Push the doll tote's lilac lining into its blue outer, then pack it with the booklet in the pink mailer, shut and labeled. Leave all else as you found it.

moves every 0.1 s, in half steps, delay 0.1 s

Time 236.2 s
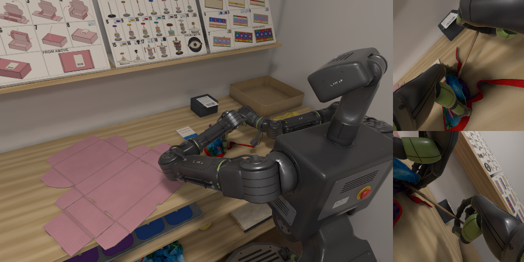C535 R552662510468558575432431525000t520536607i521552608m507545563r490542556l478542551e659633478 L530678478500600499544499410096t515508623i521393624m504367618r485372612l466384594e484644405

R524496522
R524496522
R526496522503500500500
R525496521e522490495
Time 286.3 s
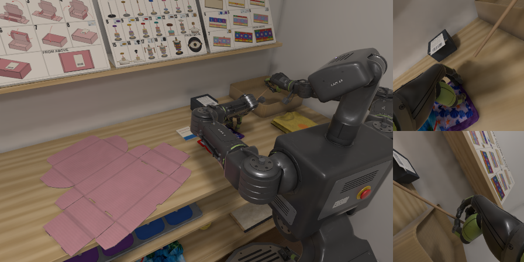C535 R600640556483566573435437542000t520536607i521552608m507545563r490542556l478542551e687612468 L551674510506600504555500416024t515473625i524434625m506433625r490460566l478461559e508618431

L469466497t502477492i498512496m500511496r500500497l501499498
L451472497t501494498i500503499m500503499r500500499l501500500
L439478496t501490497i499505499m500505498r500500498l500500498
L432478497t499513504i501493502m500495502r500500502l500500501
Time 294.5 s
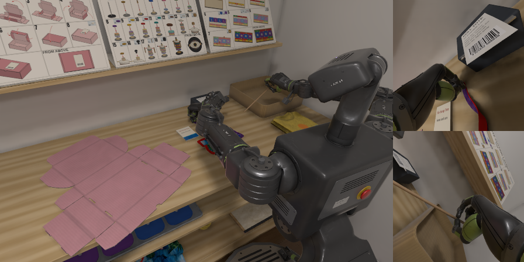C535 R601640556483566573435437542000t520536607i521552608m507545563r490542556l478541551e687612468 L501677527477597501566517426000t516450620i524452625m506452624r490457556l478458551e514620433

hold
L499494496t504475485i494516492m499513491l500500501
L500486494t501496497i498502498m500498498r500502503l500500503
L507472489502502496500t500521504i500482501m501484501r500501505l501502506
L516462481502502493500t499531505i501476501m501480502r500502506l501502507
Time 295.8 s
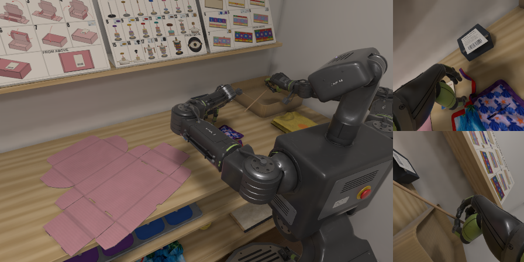C535 R601639556483566573435437542000t520536607i521552608m507545563r490542556l478542551e687612468 L520662504497600503562504421040t515481624i524425625m506426626r490460566l478461559e491609420

L529498447495504497500
L524498451495504497500
L519498463
L511500475499502498500
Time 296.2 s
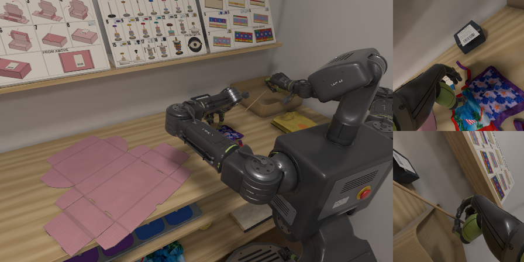C535 R601640556483566573435437542000t520536607i521552608m507545563r490542556l478542551e687612468 L526662494499600501560501420040t515481624i524425625m506426626r490460566l478461559e488608417

L505500488499502498500
L500498494
hold
hold
R486498493503496500500 L507502502503498497500t500496500i500504500m500504500
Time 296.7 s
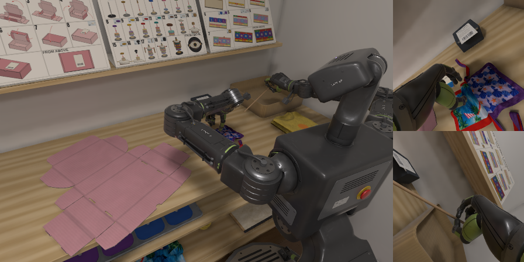C535 R601640556483566573435437542000t520536607i521552608m507545563r490542556l478542551e687612468 L527662493500600500559500419040t515481624i524425625m506426626r490460566l478461559e487608417

R470498486507492499500 L515506506508498494500t501490499m500505499r500500499
R448502478510488499500 L526512512512498490500t500497500m500503500r500501500
R433504473516484500500e474524516 L537516519518496485500t501489498i499505499m500506498r500500499l501500499e504514505
R429512463517484499500e486514509 L541518521520494483500t499502500i500501500m500499500r500500501l501500500e512524511
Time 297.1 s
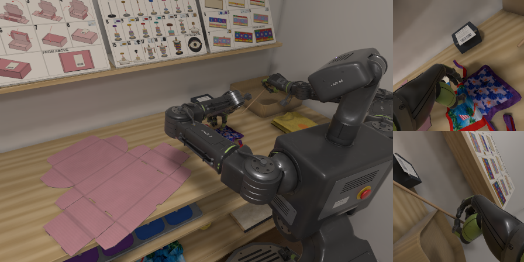C535 R594640554479563575433435535000t520536607i521552608m507545563r490542556l478542551e685614469 L530664495504600505560502420030t516474624i524429625m506430625r490460566l478461559e488610418

R436518455516486500500e479538510 L538520517518494485500m500499500
R449520454514492501500 L529522512514496488500l500500501
R466518463511496501500 L519522507510498494500t500503501
R481512477 L510526502
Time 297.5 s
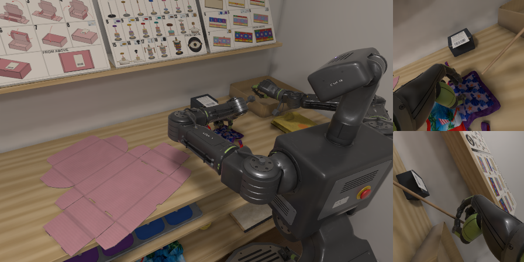C535 R580644545471554579430432521000t520536607i521552608m507545563r490542556l478542551e680621471 L539669500515597518563505423030t515476624i524430625m506430625r490460566l479461559e490615420

R492504491 L502524499
R497498497502498499500 L499524498502500499500
L499522498
R500498497500500500500 L497516497
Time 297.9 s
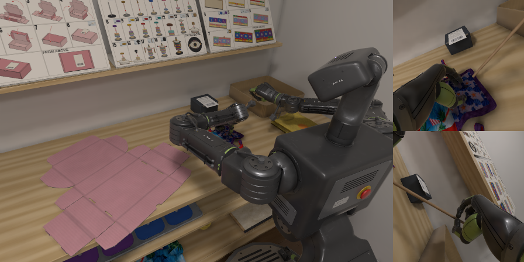C535 R578645543470552580429432518000t520536607i521552608m507545563r490542556l478542551e679624471 L540675500516596521564506423032t515477625i524430625m506430625r490460566l479461560e491619420

L499508498
L499502498
hold
hold
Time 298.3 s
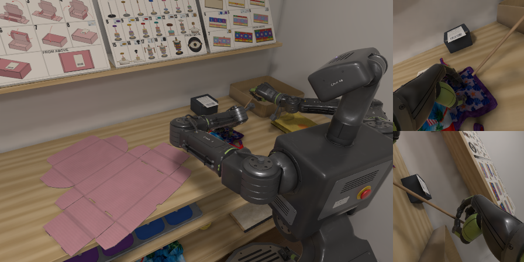C535 R578645543470552580429432518000t520536607i521552608m507545563r490542556l478541551e679624471 L540677500516596521564506423032t515477625i524430625m506430625r490460566l479461560e491621420

Lt500512499i500488500m500488500
Lt500514499
Lt500514499
Lt499510499
Lt499507500
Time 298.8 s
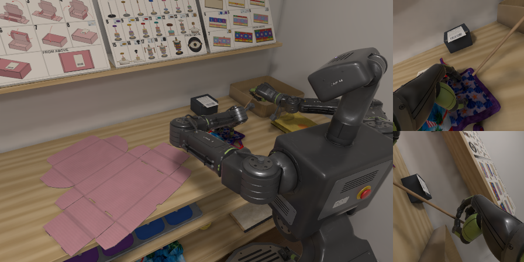C535 R578646543470552580429432518000t520536607i521552608m507545563r490542556l478542551e679624471 L540677500516596521564506423053t516488624i524419625m506419625r490460566l479461560e491621420

hold
Lt499496501i500502500m500501500r500500499
Lt500487500i500505500m500504500r500500497l500500498
Lt500480499i499508500m500508499l501500497
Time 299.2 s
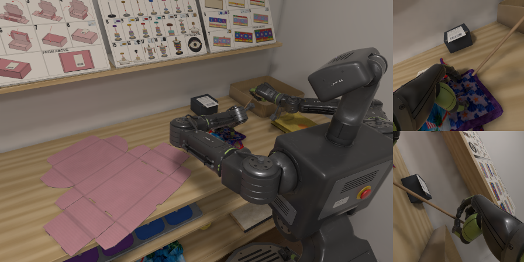C535 R578646543470552580429432518000t520536607i521552608m507545563r490542556l478542551e679624471 L540677500516596521564506423058t516492624i524419625m506418625r490460566l479461560e491621420

Li499507500m500507499r500500497
Lt500492499i500506499m500506499r500500497l501499497
Li500504500m500504500r500500497
Lt499501501r500500497l500500498
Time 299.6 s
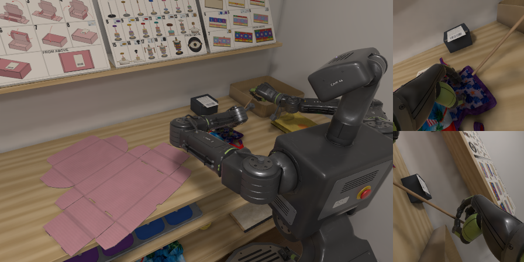C535 R578646543470552580429432518000t520536607i521552608m507545563r490542556l478542551e679624471 L540677500516596521564506423031t516473623i523428625m506427624r490460562l479461556e491621420

Lt499502501m500501501l500500498
Lm500501501r500499499l500499499
Li501501500l500499500
Lm500502500r499499501l500500502
